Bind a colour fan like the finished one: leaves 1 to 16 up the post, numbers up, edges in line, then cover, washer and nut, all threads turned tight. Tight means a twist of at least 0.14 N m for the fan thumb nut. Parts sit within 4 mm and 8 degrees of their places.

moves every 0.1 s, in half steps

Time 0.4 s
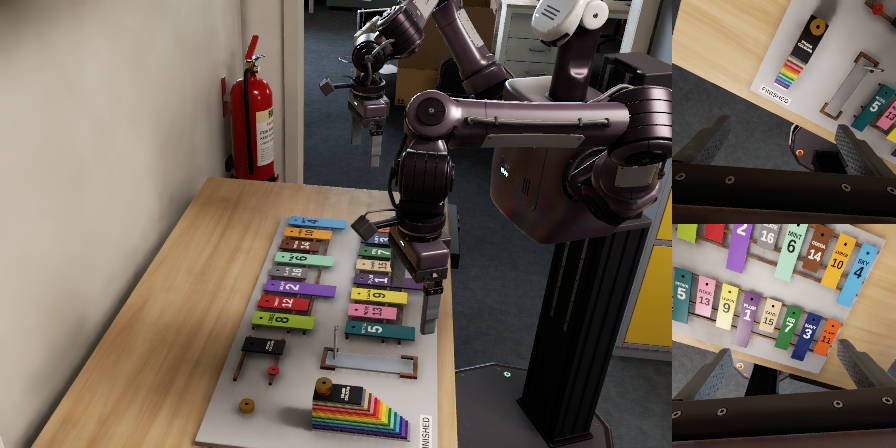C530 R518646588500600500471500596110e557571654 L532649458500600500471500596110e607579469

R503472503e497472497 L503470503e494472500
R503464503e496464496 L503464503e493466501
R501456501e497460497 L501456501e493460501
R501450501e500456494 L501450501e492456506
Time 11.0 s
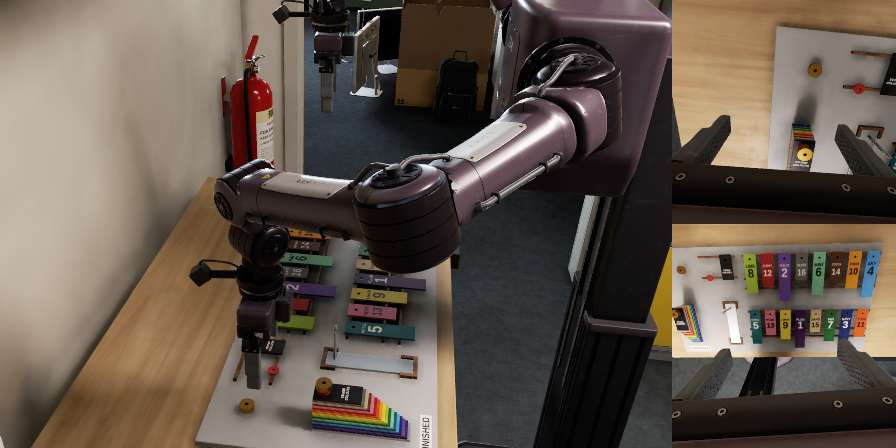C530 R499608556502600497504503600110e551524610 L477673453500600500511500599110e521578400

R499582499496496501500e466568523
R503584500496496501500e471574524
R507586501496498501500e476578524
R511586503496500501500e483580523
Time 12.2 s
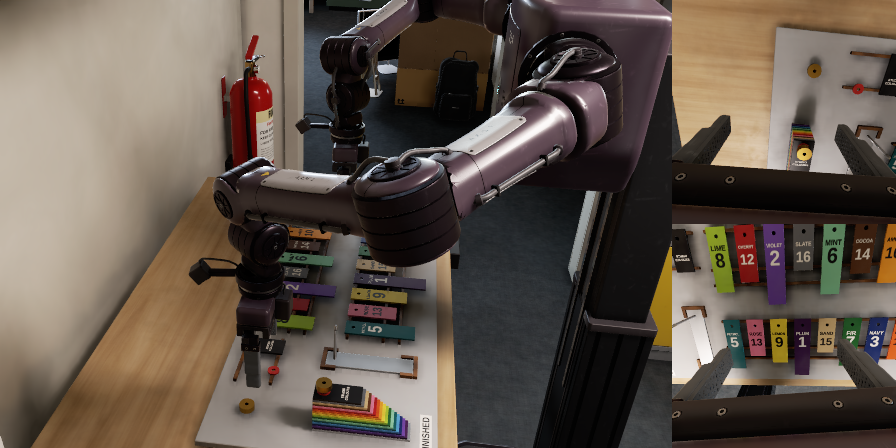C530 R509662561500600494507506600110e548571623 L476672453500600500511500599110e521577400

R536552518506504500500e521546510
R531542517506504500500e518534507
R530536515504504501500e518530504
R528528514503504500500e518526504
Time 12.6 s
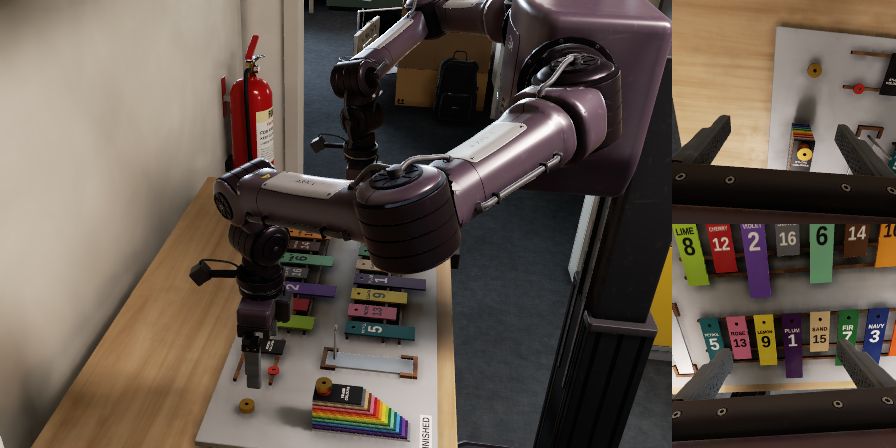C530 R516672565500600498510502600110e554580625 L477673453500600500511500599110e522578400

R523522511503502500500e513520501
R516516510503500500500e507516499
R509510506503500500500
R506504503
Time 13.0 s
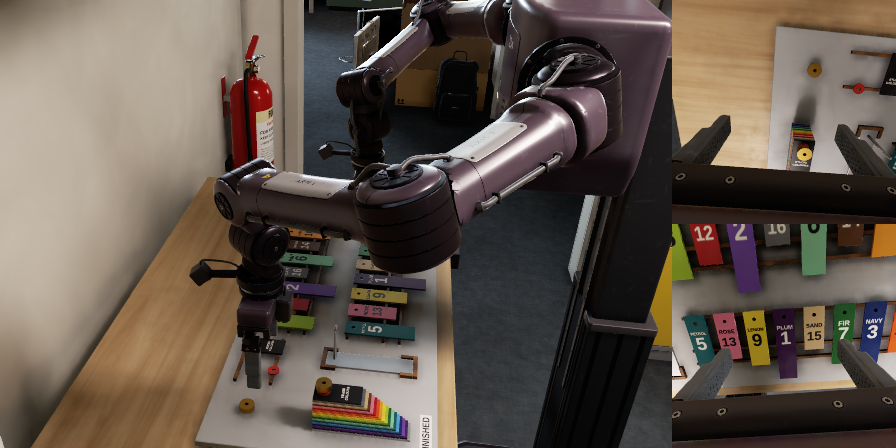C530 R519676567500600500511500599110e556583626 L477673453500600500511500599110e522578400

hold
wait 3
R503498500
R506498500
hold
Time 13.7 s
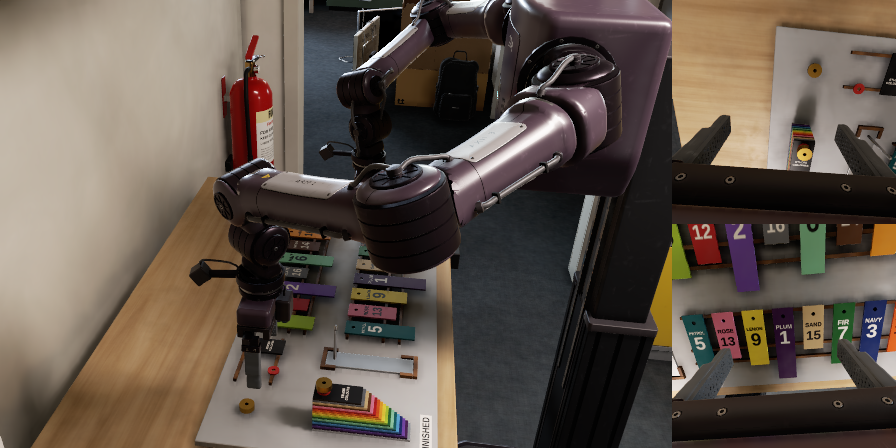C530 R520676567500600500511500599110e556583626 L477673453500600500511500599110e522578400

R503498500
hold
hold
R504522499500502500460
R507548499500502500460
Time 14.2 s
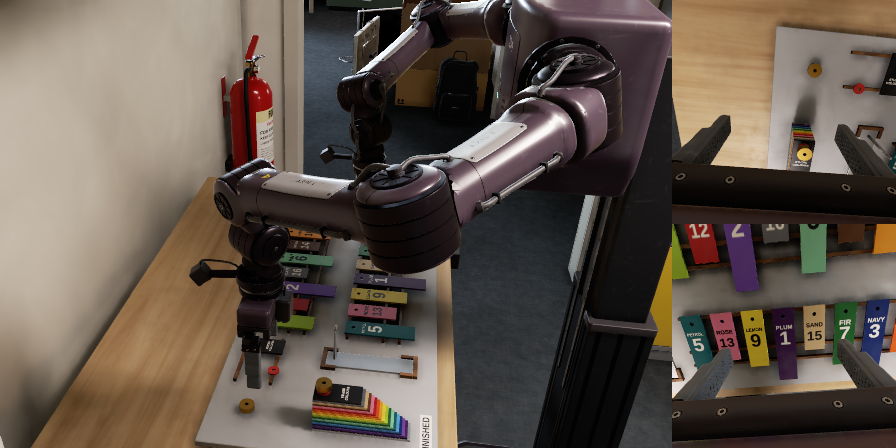C530 R520680567500600500511500599110e556584626 L477673453500600500511500599110e522578400

R510572498500500500460
R513586498
R514594497499500501460
R513590498499500501468e493534482
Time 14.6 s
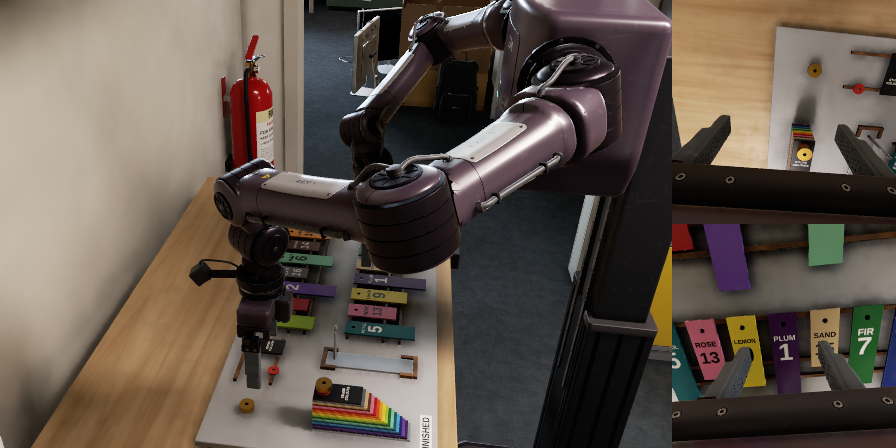C530 R522700566501600500511500599070e556592623 L477673453500600500511500599110e522578400

R510570498
R507546499
R506524500
hold
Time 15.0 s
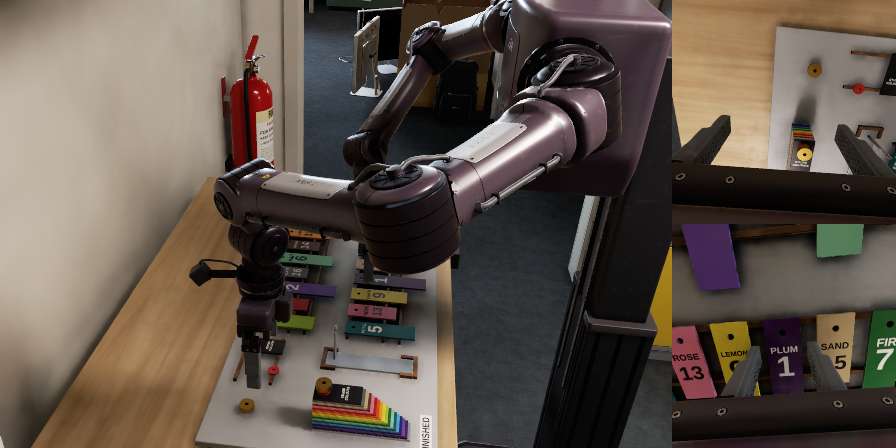C530 R523709566500600500511500599048e555597620 L477673453500600500511500599110e522578400

hold
hold
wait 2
R501514499
R503526500
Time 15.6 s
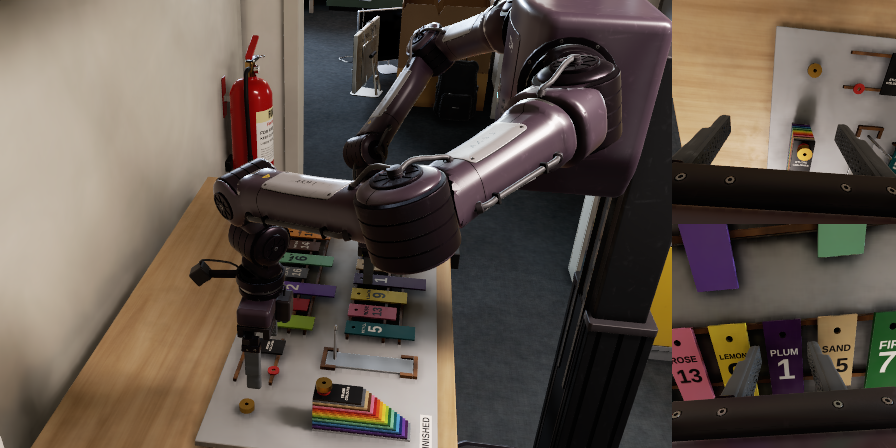C530 R523711566500600500511500599048e555597619 L477673453500600500511500599110e522578400

R503520500
R500508500
R503504500
R503500500
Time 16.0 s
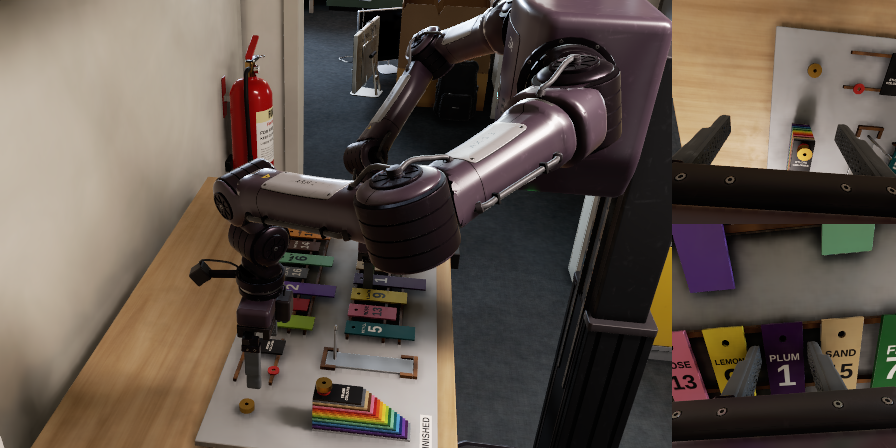C530 R523713566500600500511500599048e555599618 L477673453500600500511500599110e522578400

hold
R500498500500502500482
hold
hold
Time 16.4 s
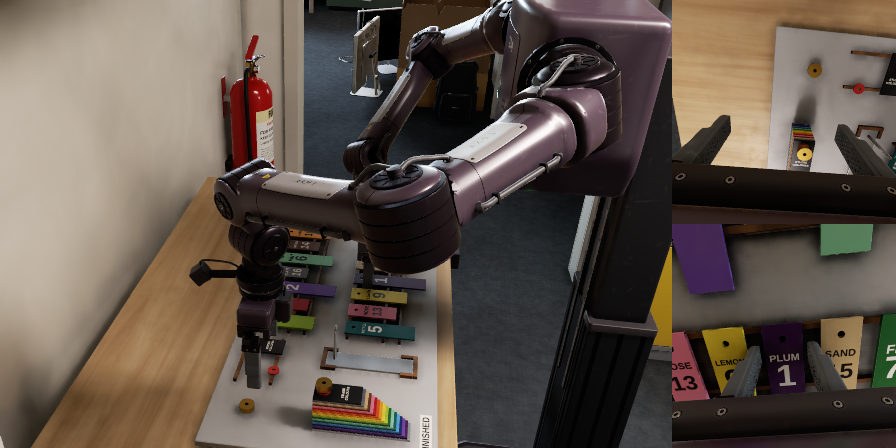C530 R523713566500600500512500599047e555599618 L477673453500600500511500599110e522578400

hold
hold
hold
R503496500
R501474499
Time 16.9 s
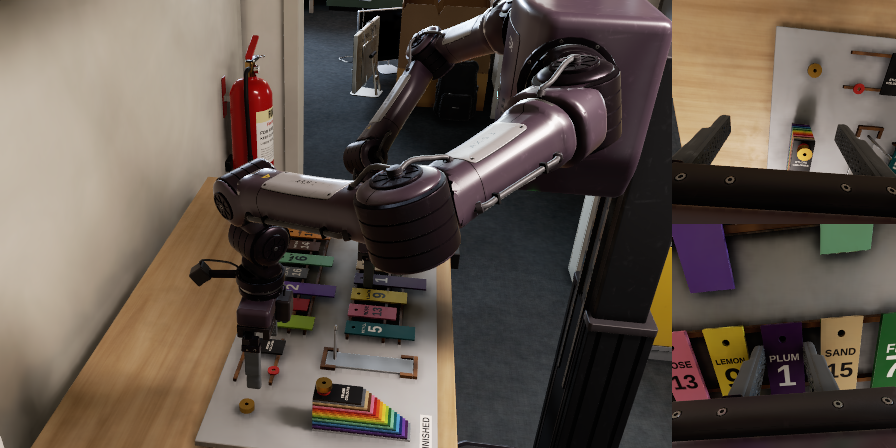C530 R523712566500600500512500599039e555599619 L477673453500600500511500599110e522578400

R499452493
R492446462499500499500
R486450428497500497500e454500469
R481460408496500496500e441508451
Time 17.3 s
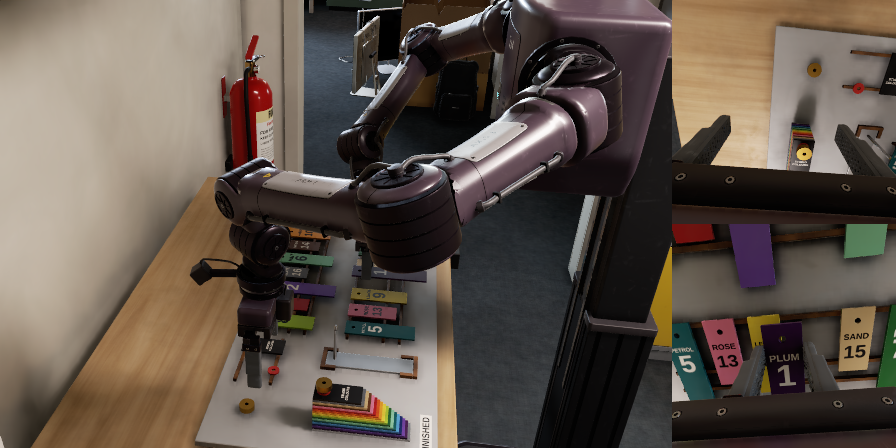C530 R521701555501600498512502599039e551597617 L477672453500600500511500599110e522578400

R476468401496500496500e441514443
R478470400496500496500e444516437
R480470403496500496500e447514434
R480470403494500497500e451510430
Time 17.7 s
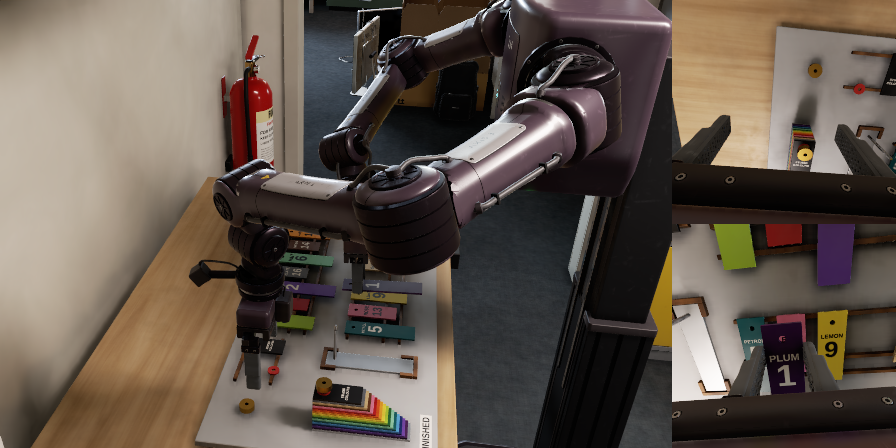C530 R516695533505600494512505599039e539600603 L477673453500600500511500599110e522578400

R480472403494500497500e454508427
R478474403494500497500e458506423
R479478404494500497500e464506420
R481486411494500497500e469504423
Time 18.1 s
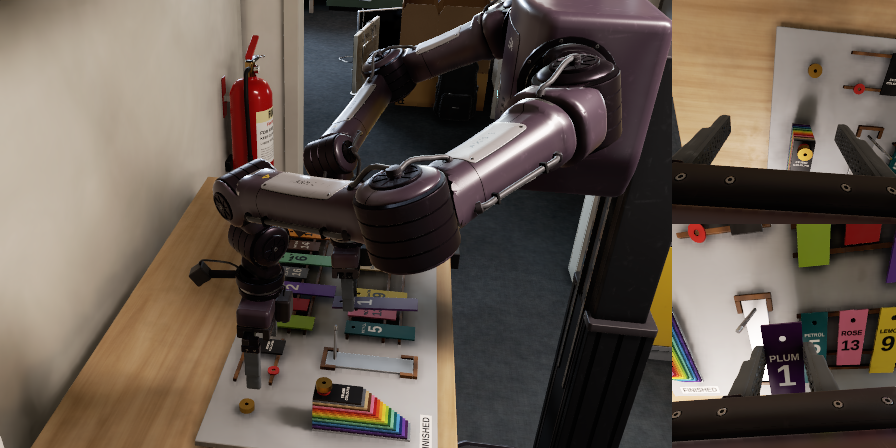C530 R512690513507599491512508599039e530602587 L477673453500600500511500599110e522578400

R485498424494500497500
R491510449
R497516475
R500510492
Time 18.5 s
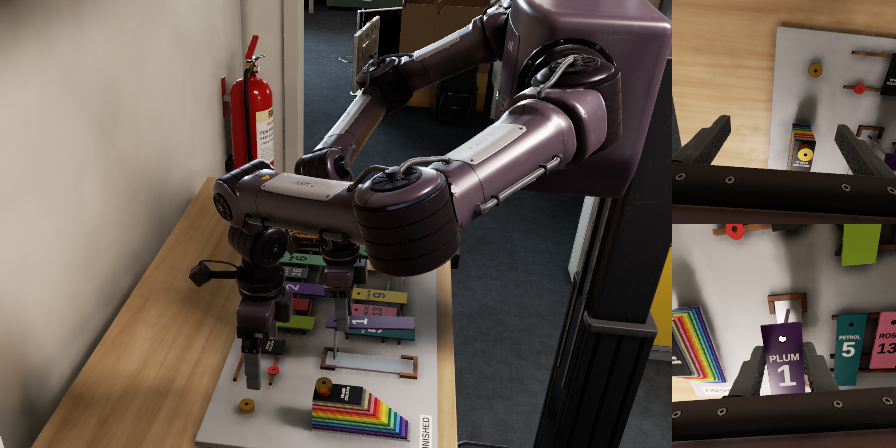C530 R509692500509599489513510599039e527603575 L477673453500600500511500599110e522578400

hold
hold
hold
R503502503
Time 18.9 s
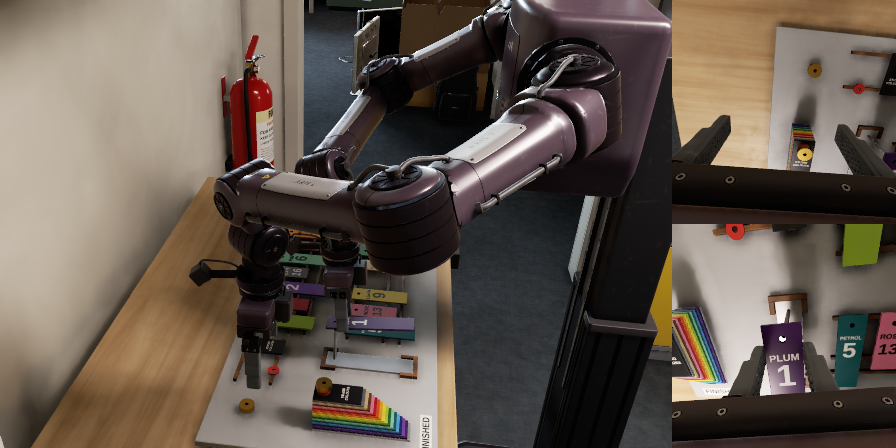C530 R509692501508599489513510599039e527603575 L477673453500600500511500599110e521578400

R501504504
R501506504
R501506501
R503504500500498500500
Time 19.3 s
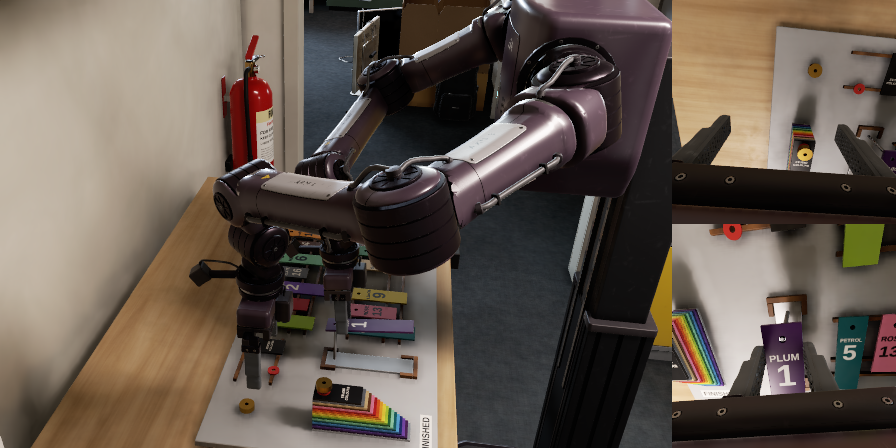C530 R509694501508599489512510599039e528604575 L477673453500600500511500599110e522578400

hold
hold
hold
R501510504
R501526504
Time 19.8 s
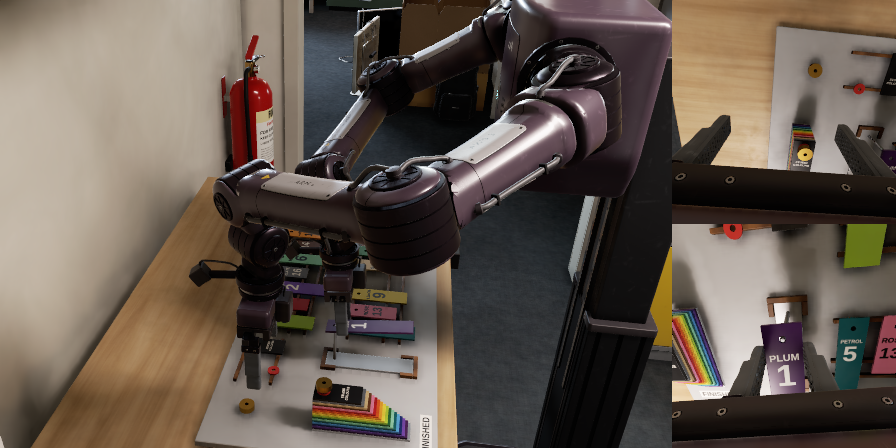C530 R509695501509599489512510599039e528604575 L477673453500600500511500599110e522578400

R503542503501502504500
R503554500503502511500
R503560500503502514500
R503558500502500513500e511518486
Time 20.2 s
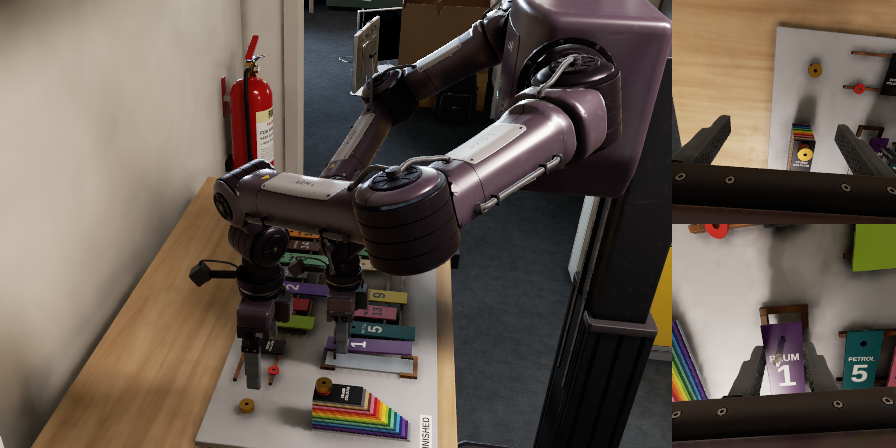C530 R509707501502600491512509599039e531609572 L477673453500600500511500599110e522578400

R504540499500500508500e507510487
R503518500500502503500
R504508501500502500500
R503504500
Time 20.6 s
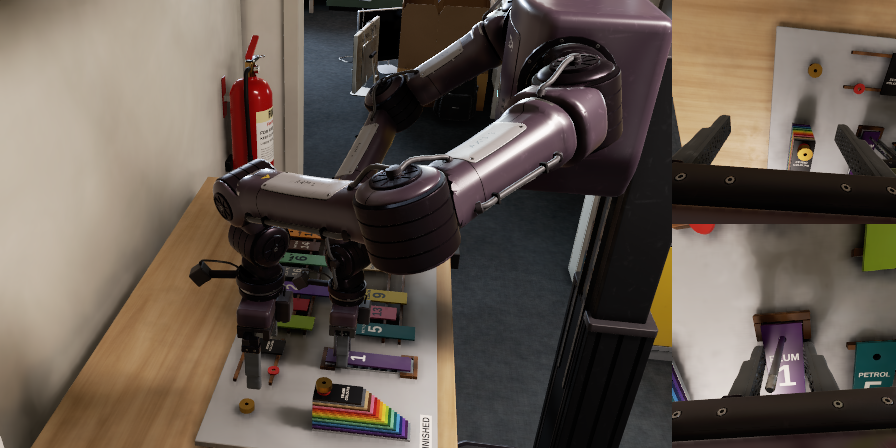C530 R509713500499600491513509599039e532611571 L477673453500600500511500599110e521578400

R503502503500498500500
R503500506503496500500
R501500507508498500500
R501502504516500498500
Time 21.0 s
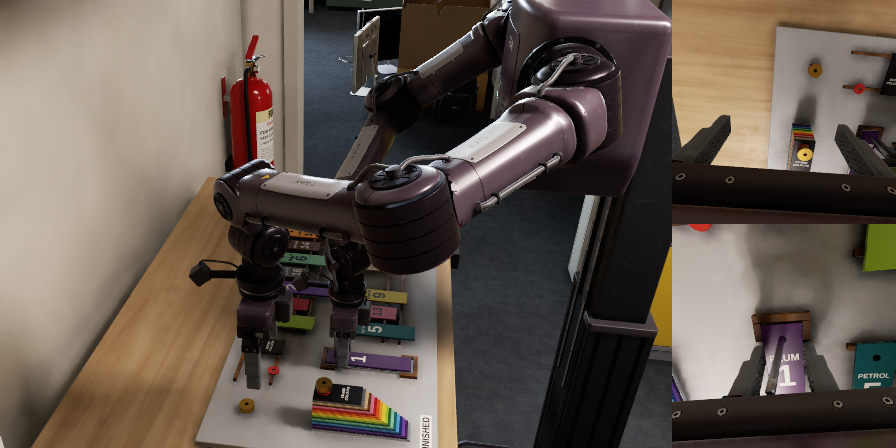C530 R509713501499600494512506599039e532611569 L477673453500600500511500599110e521578400

R501502501513500498500
R501500501506500500500
hold
hold
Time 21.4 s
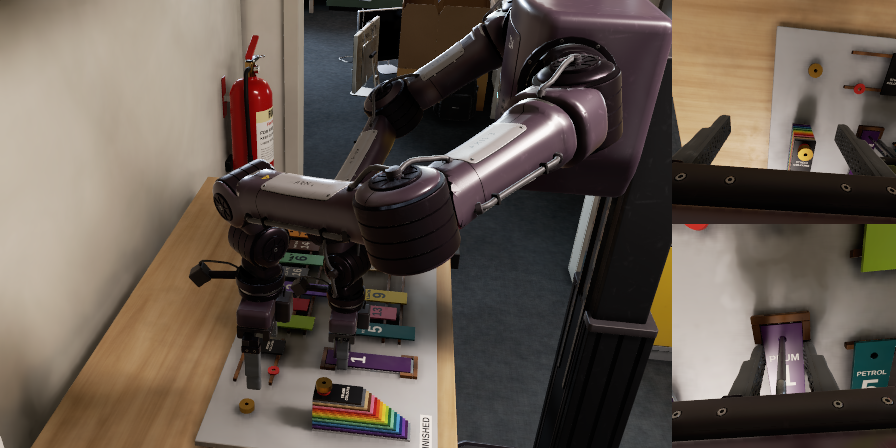C530 R509714501500600500512500599039e531611564 L477673453500600500511500599110e521578400

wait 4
R501500501500500500510
hold
hold
hold
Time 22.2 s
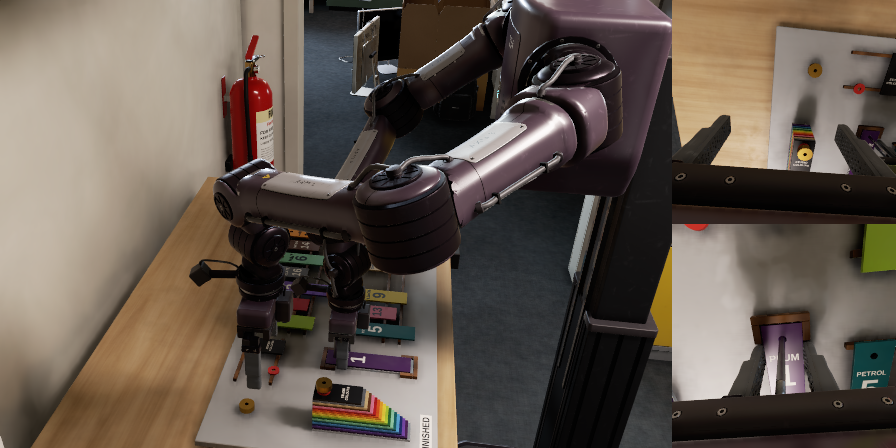C530 R509714501500600500512500599044e531611564 L477673453500600500511500599110e521578400

hold
hold
R503494503
R503472503
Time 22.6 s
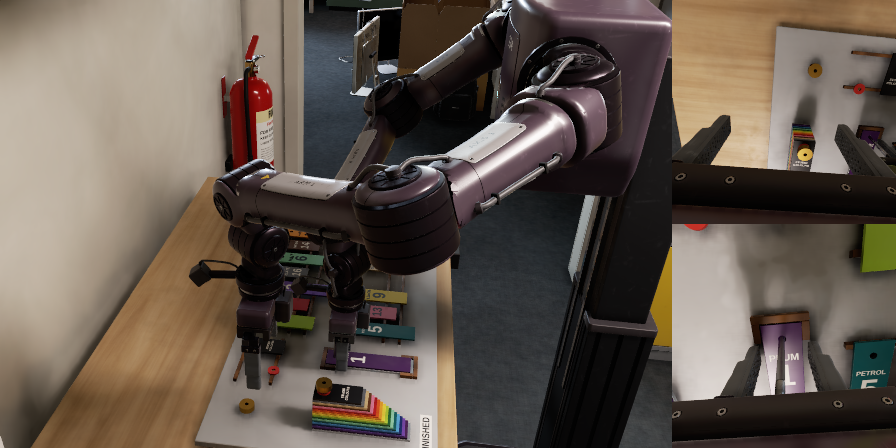C530 R509713501501600500512500599049e531611564 L477673453500600500511500599110e521578400

R501448501
R501424501
R497410509e478464523
R483420531
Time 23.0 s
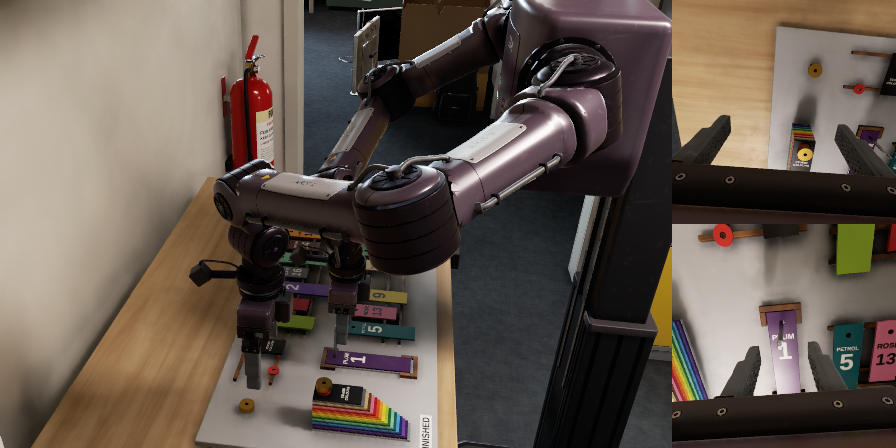C530 R508696502500600500512500599049e528605569 L477673453500600500511500599110e521578400

R465444558
R454476576
R449504584
R446520584
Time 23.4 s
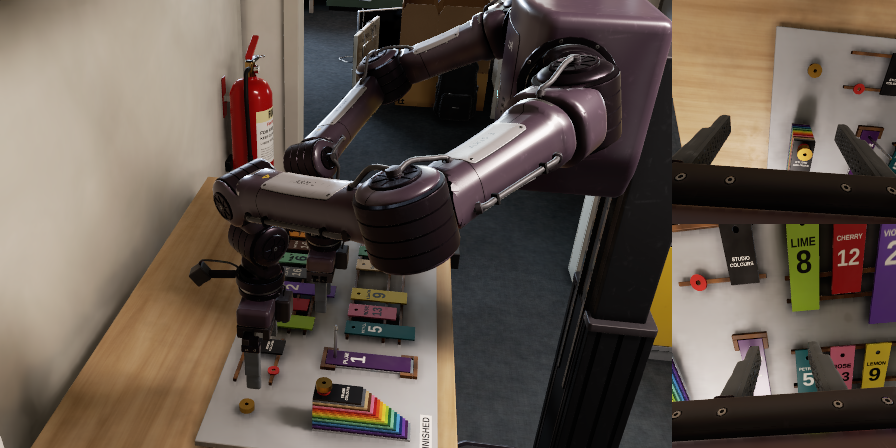C530 R497693519500600500512500599049e527600581 L477673453500600500511500599110e521578400

R447528583
R450532583
R450532583
R449532581e500492508
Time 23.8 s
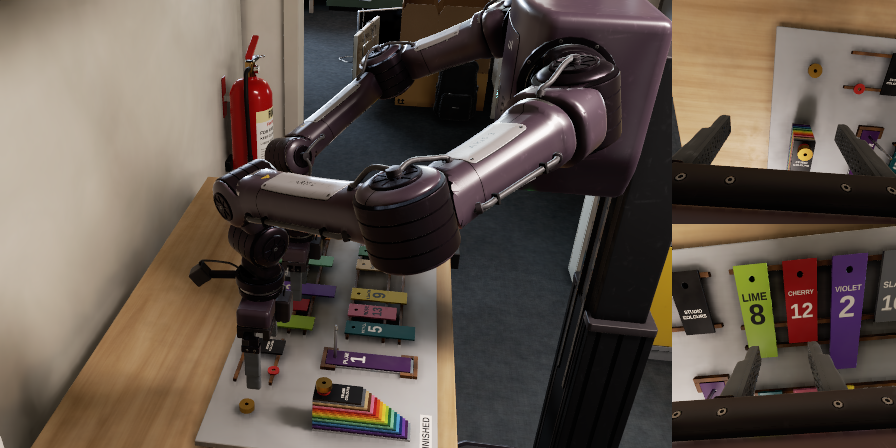C530 R485700537501600500512500599049e529599587 L477673453500600500511500599110e522578400

R449532581e496492499
R450530583
R453530577
R463524561
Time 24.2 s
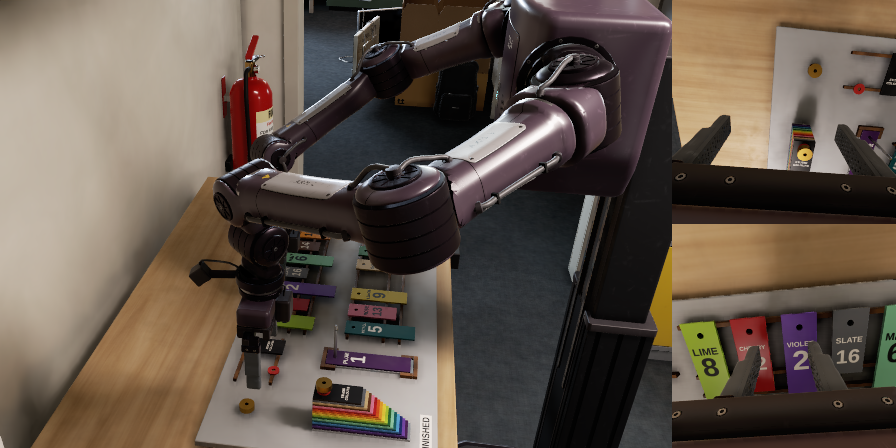C530 R473707554501600500512500599049e528599586 L477673453500600500511500599110e522578400

R475514543
R489506523
hold
hold
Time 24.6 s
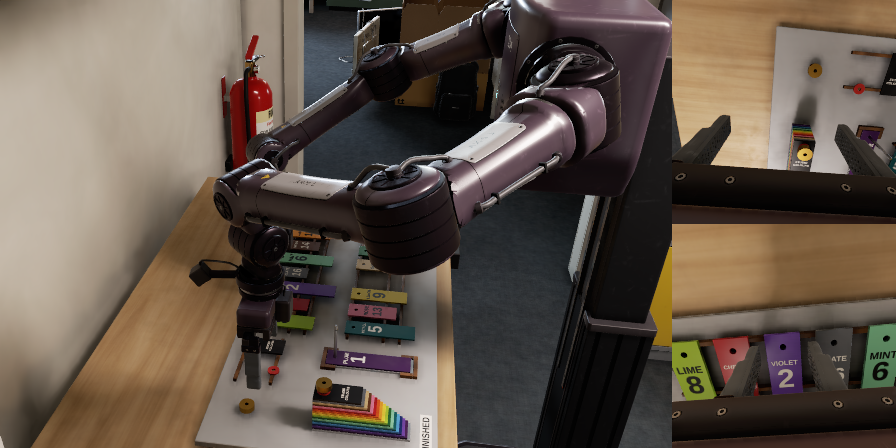C530 R470709558500600500512500599049e528599584 L477673453500600500511500599110e522578400

hold
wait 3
R506498500
hold
hold
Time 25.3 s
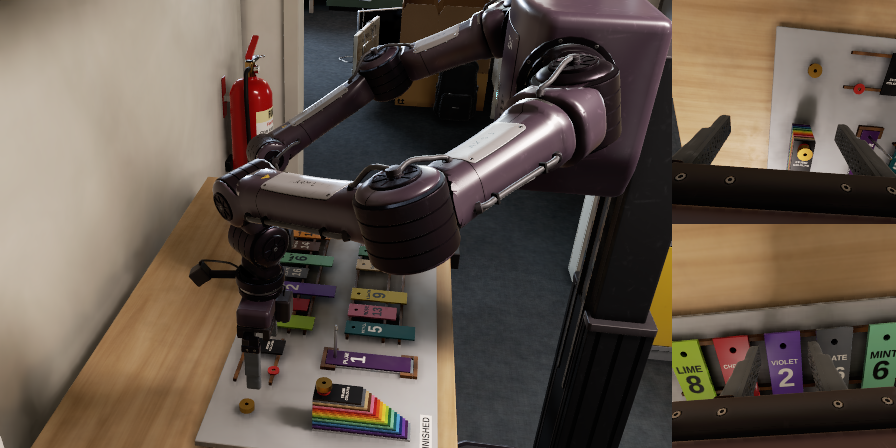C530 R471709558500600500512500599049e528600584 L477673453500600500511500599110e522578400

hold
R503512500
R504526499
R506520500
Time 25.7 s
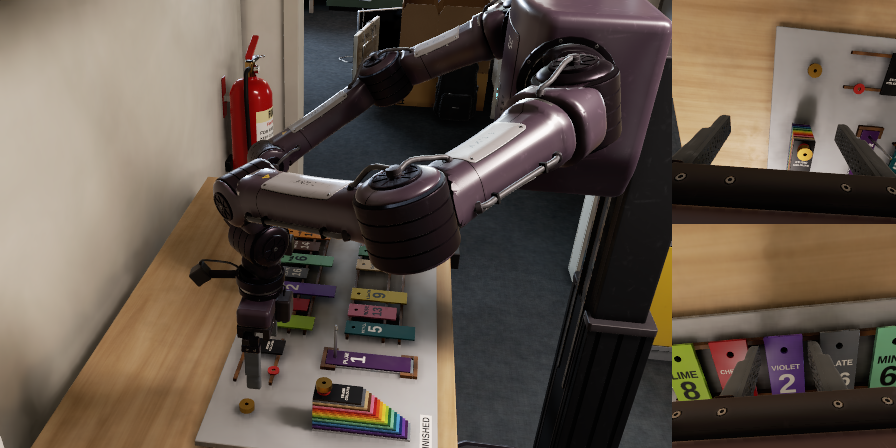C530 R471713557501600500512500599049e528601582 L477673453500600500511500599110e522578400

R503508503
hold
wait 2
R504498501500500500485
hold
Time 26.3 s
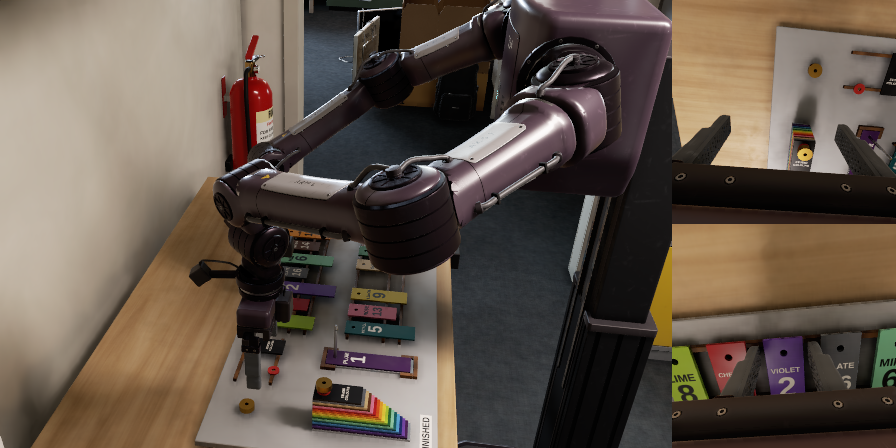C530 R471713558500600500512500599049e528602581 L477673453500600500511500599110e522578400

hold
hold
hold
hold
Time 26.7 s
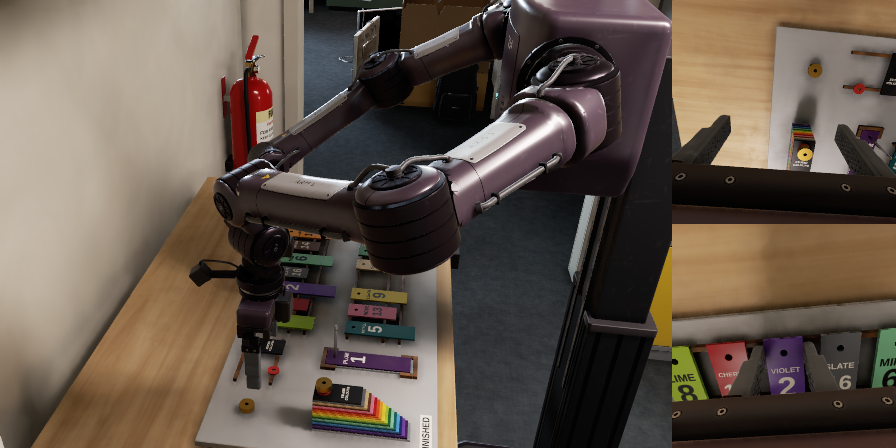C530 R471713557500600500512500599039e528602581 L477673453500600500511500599110e522578400

R504486501
R506462500500500500493
R514446483500500500504
R532444453497500497500
